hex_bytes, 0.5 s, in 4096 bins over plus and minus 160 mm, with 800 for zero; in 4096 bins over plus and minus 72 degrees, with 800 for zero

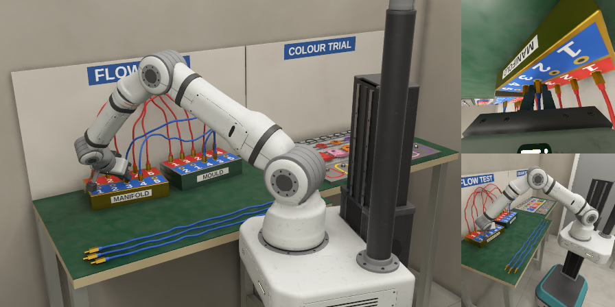R -350 657 1561, 27 67 70, -93 -1 37, 15. Base. Camera 1532, -1 35 94, 100 2 0

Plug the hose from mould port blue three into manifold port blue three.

7F27FE7F27F97F57FFFF6800800800
